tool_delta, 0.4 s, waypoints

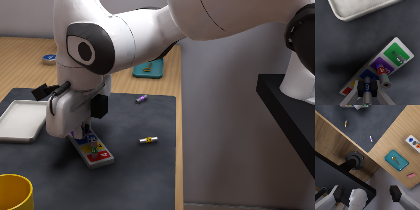R 59 179 1028, -4 98 -21, -58 15 80, 80. L -140 445 731, -1 100 -1, 34 1 94, 12. Camera 485, 2 46 89, 100 -4 0

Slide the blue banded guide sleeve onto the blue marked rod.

R500500500 L500500508500500500489
